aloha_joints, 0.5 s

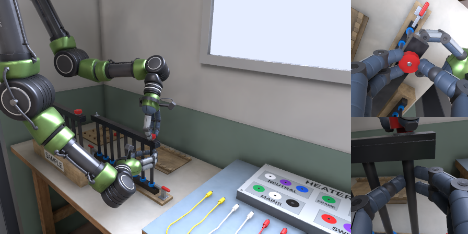R joints 21 -2 48 86 -95 -45, 449 -123 175, 82 57 0, 57 -82 0, 8, tips 0 -12 145, 12 13 146, -12 12 145. L joints -35 18 78 40 -95 94, 453 -119 250, 1 0 -100, -57 -82 -1, 16, tips 0 19 144, 12 -15 146, -12 -13 146. Torso joints 836. Base. Camera 233 -933 619, 34 88 -34, 94 -34 3
[-0.603, 0.316, 1.368, 0.693, -1.650, 1.640, 0.12, 0.000, 0.019, 0.144, 0.012, -0.015, 0.146, -0.012, -0.013, 0.146, 0.374, -0.037, 0.831, 1.493, -1.650, -0.783, 0.06, 0.000, -0.012, 0.145, 0.012, 0.013, 0.146, -0.012, 0.012, 0.145, 0.836, 0.000, 0.000, 0.000]

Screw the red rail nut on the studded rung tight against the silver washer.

[-0.615, 0.420, 1.213, 0.657, -1.913, 1.238, 0.01, 0.000, -0.003, 0.134, 0.012, 0.002, 0.138, -0.012, 0.004, 0.138, 0.374, -0.037, 0.831, 1.492, -1.650, -0.782, 0.00, 0.000, 0.010, 0.133, 0.012, -0.005, 0.138, -0.012, -0.007, 0.136, 0.836, 0.000, 0.000, 0.000]
